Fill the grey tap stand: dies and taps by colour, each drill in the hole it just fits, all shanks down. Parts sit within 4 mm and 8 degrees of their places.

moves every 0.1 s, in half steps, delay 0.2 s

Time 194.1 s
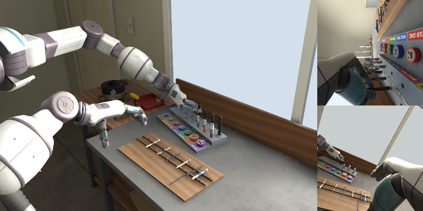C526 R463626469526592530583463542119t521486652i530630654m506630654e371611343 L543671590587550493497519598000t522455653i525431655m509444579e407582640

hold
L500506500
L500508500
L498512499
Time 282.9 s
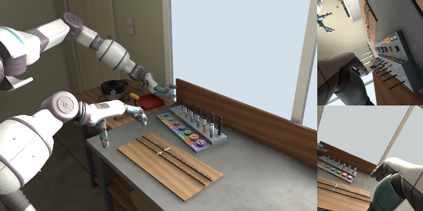C526 R463626469526592530583463542119t521486652i530630654m506630654e371611343 L513660629598519491510497600077t524507654i521374654m509445593e379572650

hold
L499500497497502501500t500494501i500502501
L497494483492512503500t500490501i500505501
L495486464486522502500t500487501i500508501
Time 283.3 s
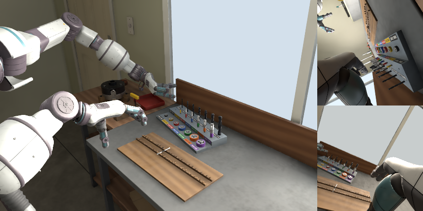C526 R463626469526592530583463542119t521486652i530630654m506630654e371611343 L513660628598519491510498599083t521513652i521373653m509445593e379572650

L493482443481538502500t500489500i500510500
L490482426478550500500t500489500i500510500
L487488409479562496500t500489500i500510500
L487494395485568490500t500489500i500510500
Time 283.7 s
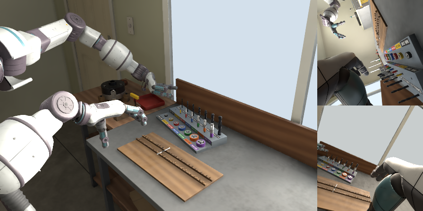C526 R463626469527592529583463542119t521486652i530630654m506630654e371611343 L510656614590517460538512592060t522496653i521386654m509445593e387573648

L487498382497570483500t500488500i500511500
L485498377508568475500t500489500i500511500
L484496376520564472500t500490500i500511500
L484496378532560471500t500491500i500511500
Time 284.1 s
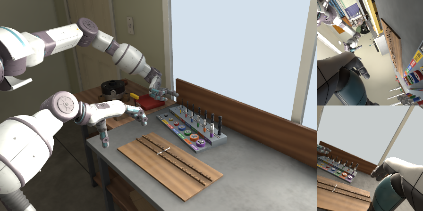C526 R463627469526592529583463542119t521486652i530630654m506630654e371611343 L507655593568508427573507568042t522484653i521397654m509445593e404580642

L484496383544554470500t500491500i501511500
L486496388550548471500t500491500i501511500
L487496395554542476500t500491500i501511500
L488498403559538480500t500491500i501511500
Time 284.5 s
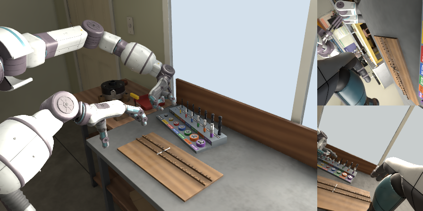C526 R463626469526592529583463542119t521486652i530630654m506630654e371611343 L502655566536524410592472529023t522472653i522412655m509445593e409580639

L488502407563534482500t500490500i501511500
L490506412565532485500t500491500i501504500
L489512419568530489500t500497500i501504500e564498460
L491520424569528492500t500497500i500502500e581498444
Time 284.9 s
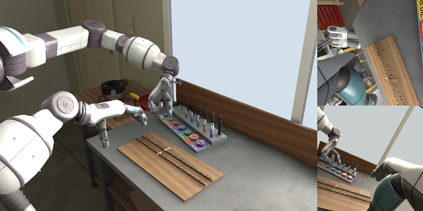C526 R463626469526592529583463542119t521486652i530630654m506630654e371611343 L499657547520558421590457491007t522461653i524423655m509445593e415580636

L492530431572528495500t500499499i500503499m500500499e596500427
L494540437572526498500t500499500i499500500m499500500e607504410
L494546448571524502500t500498500i500501500e605506400
L495550455570522503500t500495499i501505499m500500498e604510389
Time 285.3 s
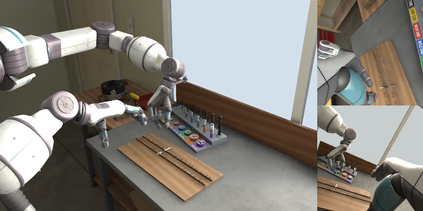C526 R463626469526592529583463542119t521486652i530630654m506630654e371611343 L497664537512585449584464460004t522460653i524425654m509445592e432580623

L495550464564518505500t500499500i500500501m501500500e594510386
L497550474557514506500
L498548486542510505500i499497501m500500501
L496548494527506504500
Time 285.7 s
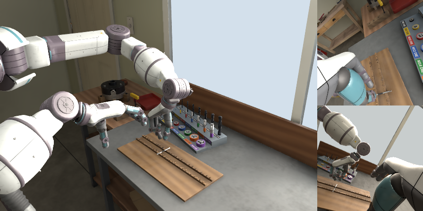C526 R463626469526592529583463542119t521486652i530630654m506630654e371611343 L496673531506599489578489438002t522458653i524425655m509445592e451582601

L498530499513502504500
hold
L499502502500500500500
hold
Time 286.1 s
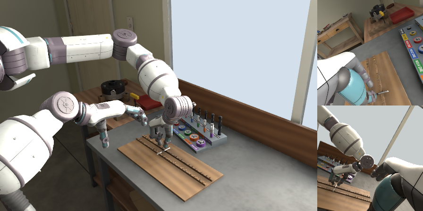C526 R463626469526592529583463542119t521486652i530630654m506630654e371611343 L496680530503600502577499436003t522459653i524425655m509445593e456585593

hold
L501512498
L502524496
L502532496500502500500
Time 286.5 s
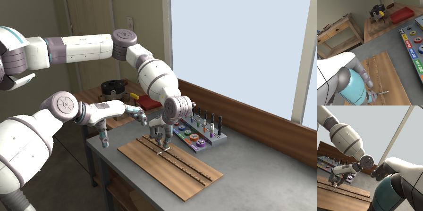C526 R463626469527592530583463542119t521486652i530630654m506630654e371611343 L496681530503600501576498436003t522459653i524425655m509445593e456585593

L501530498
L500526500
L500520500
L500510500
